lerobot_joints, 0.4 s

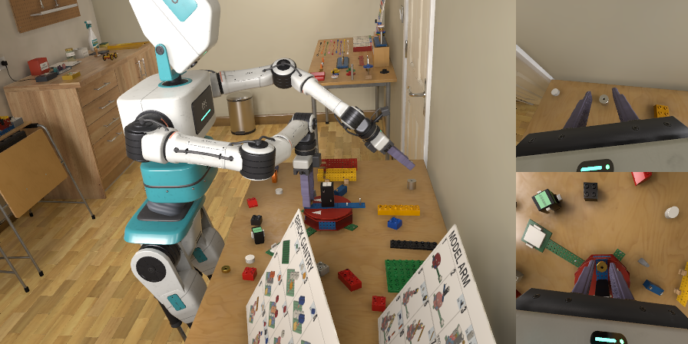R joints 82 11 -90 88 -98 88 -94, 441 7 871, 0 0 -100, 16 99 0, 35. L joints 96 16 -125 60 -117 46 83, 760 209 903, 68 19 -71, 26 -96 0, 49. Torso joints 363. Base. Camera 588 -1322 1607, -20 88 -42, 98 17 -10
{"right_j1.pos": 81.6, "right_j2.pos": 11.1, "right_j3.pos": -90.0, "right_j4.pos": 88.0, "right_j5.pos": -98.0, "right_j6.pos": 88.1, "right_j7.pos": -93.8, "right_grip.pos": 28, "left_j1.pos": 95.8, "left_j2.pos": 15.8, "left_j3.pos": -125.4, "left_j4.pos": 59.7, "left_j5.pos": -117.5, "left_j6.pos": 46.0, "left_j7.pos": 82.7, "left_grip.pos": 39, "t1.pos": 363.3, "forward.pos": 0.0, "left.pos": 0.0, "turn_left.pos": 0.0}

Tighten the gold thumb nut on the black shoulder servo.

{"right_j1.pos": 83.2, "right_j2.pos": 10.9, "right_j3.pos": -92.1, "right_j4.pos": 87.9, "right_j5.pos": -96.5, "right_j6.pos": 86.5, "right_j7.pos": -145.1, "right_grip.pos": 0, "left_j1.pos": 95.8, "left_j2.pos": 15.8, "left_j3.pos": -125.4, "left_j4.pos": 59.7, "left_j5.pos": -117.5, "left_j6.pos": 46.0, "left_j7.pos": 82.7, "left_grip.pos": 39, "t1.pos": 363.2, "forward.pos": 0.0, "left.pos": 0.0, "turn_left.pos": 0.0}
